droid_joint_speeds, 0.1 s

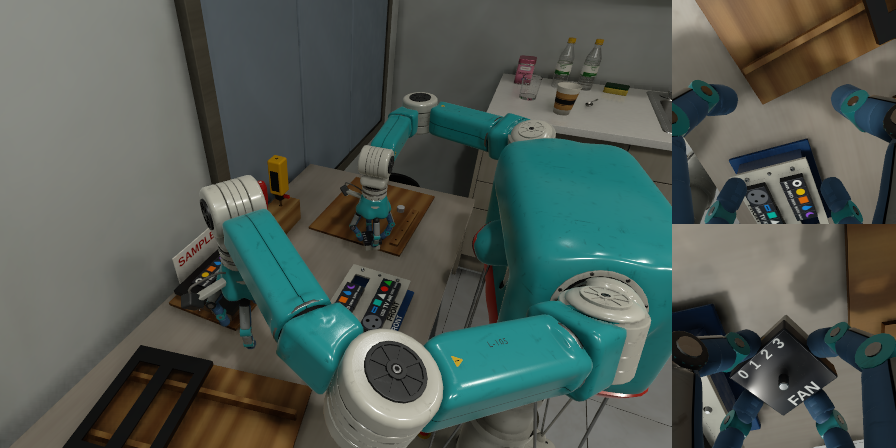R joints 78 54 -71 118 -93 88 60, 391 -171 97, 0 -1 -100, -94 -35 0, 41, tips 0 -28 123, 28 0 123, 0 27 123, -28 0 123. L joints 90 60 -64 84 -81 102 61, 518 275 246, 0 0 -100, 96 26 0, 76, tips 0 45 123, 44 0 123, 0 -45 123, -44 0 123. Torso joints 401. Base. Camera 291 684 757, 18 -79 -59, -98 -22 0

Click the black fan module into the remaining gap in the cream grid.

[0.23, -0.71, -0.01, -0.43, -0.01, 0.12, 1.33, 0.79, 0.000, 0.000, 0.000, 0.000, 0.000, 0.000, 0.000, 0.000, 0.000, 0.000, 0.000, 0.000, 0.00, 0.00, 0.00, 0.00, 0.00, 0.00, 0.00, 0.39, 0.000, 0.000, 0.000, 0.000, 0.000, 0.000, 0.000, 0.000, 0.000, 0.000, 0.000, 0.000, 0.000, 0.000, 0.000, 0.00]
